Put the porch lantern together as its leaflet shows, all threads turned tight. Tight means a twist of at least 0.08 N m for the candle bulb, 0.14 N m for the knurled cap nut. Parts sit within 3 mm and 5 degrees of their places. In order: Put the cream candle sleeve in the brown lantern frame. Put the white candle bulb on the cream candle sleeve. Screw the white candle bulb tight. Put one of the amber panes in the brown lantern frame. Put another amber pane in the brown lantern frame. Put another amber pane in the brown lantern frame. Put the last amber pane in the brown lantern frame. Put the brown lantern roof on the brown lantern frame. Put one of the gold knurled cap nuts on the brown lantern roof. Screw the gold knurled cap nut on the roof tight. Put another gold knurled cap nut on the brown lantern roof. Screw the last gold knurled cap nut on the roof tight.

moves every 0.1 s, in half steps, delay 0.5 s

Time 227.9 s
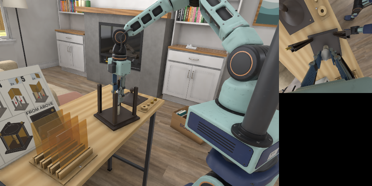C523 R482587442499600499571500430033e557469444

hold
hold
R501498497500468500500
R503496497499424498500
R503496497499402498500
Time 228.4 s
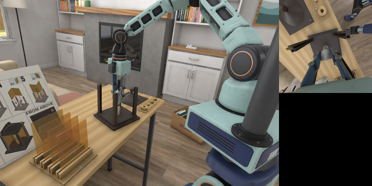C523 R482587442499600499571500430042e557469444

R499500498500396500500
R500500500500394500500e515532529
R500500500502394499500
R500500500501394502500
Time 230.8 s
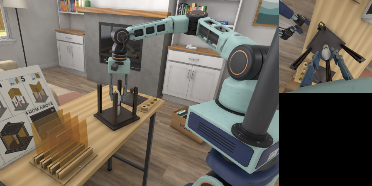C523 R483587441500600499403499476044e567499464

R500500500500500500485
hold
hold
hold
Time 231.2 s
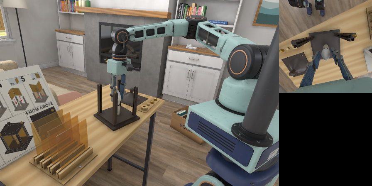C523 R483587441499600499444499417044e567503465

hold
R501500502500528500500
R501500502500570500500e497492497
R501500502500596500500
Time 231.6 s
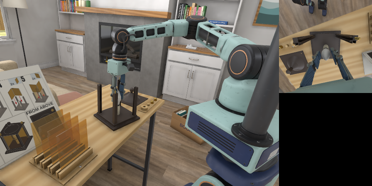C523 R483587441499600499447499415038e567503465

R503500501500604500500
R503500501500588500500e499488496
R503500503498558501500
R503500503498540501500
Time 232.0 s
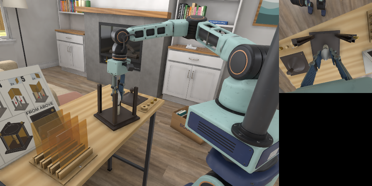C523 R482587441499600499440499420033e567502465

R503500503500536500500
R503500503500536500500
R505500502500536500500
R505500502500554500500
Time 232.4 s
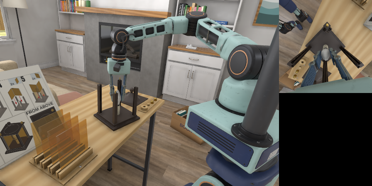C523 R482587441499600500402499478033e566499464

R505500502500582500500
R505500502500580500500e500482494
R505500502502556499500
R507500502502542499500
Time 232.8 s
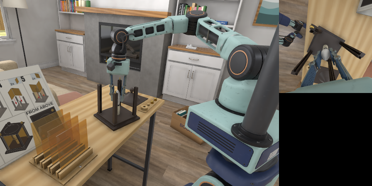C523 R482587441499600499400499507033e566498463

R507500502502536499500
R507500502500534500500
R507500502500536500500e502496499
R507500502501554497500
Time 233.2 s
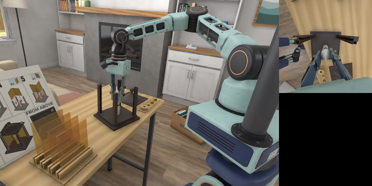C523 R482587441499600499416500554033e566494462

R507500502501580497500
R509500501499598498500
R509500501499604498500e496476489
R508500499499604498500e495476487
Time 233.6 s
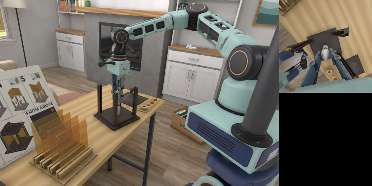C523 R482587441499600499435500576033e565492461

R508500499499606498500e493474486
R508500499499588498500e493476486
R508500499497558499500
R508500497497542499500
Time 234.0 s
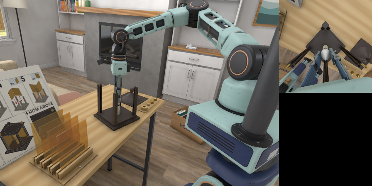C523 R482587441499600499485501599033e565488460

R508500497499536498500
R508500497499534498500
R508500497499534498500
R508500497497554499500
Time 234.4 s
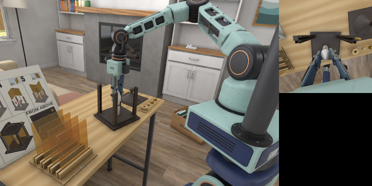C523 R482587442499600500555501583033e563483457

R508500497497582499500
R508500497497598499500e491476482
R508500497497602499500e491476480
R507500495497604499500e487474477
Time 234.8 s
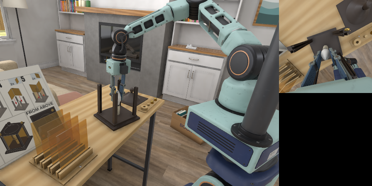C523 R482587442498600500577501564033e562481455

R507500495499604498500e486472473
R507500495499606498500e485472471
R505500496499604498500e485474471
R506500498499578498500
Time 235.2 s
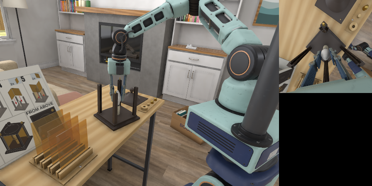C523 R482587442499600500599501513033e561476452

R506500498499536498500
hold
hold
R500500500500500500500
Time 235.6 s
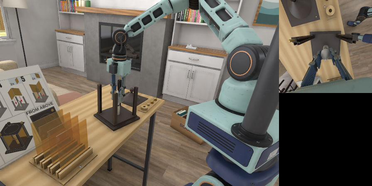C523 R482587442499600499579501439033e558470446

hold
hold
hold
R500500500500500500511
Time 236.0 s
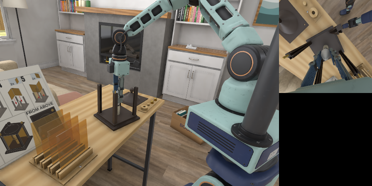C523 R482587442499600500553500415033e556468443

hold
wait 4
R502500499500496500500
R504500499499460498500
R504500499499418498500
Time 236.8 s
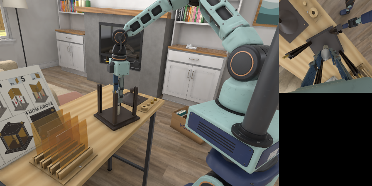C523 R482587442499600500553500415033e556468443

R500500500500400500500
R499500498500398500500
R499500498500396500500e516532531
R500500500500396500500
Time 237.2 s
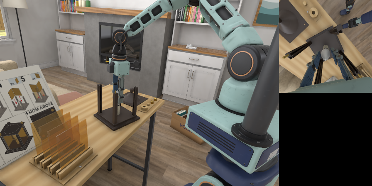C523 R482587442499600500554500416044e556468443

R500500500500396500500
R500502500502398499500
R498502501500396500500e512530521
R500500500500398500500
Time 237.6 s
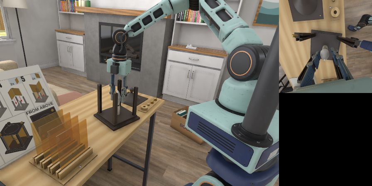C523 R483587441500600499595500470044e559473448

R500500500500396500500e512530521
R500500500500396500500
R500500500500398500500
R500500500502398499500e507530514
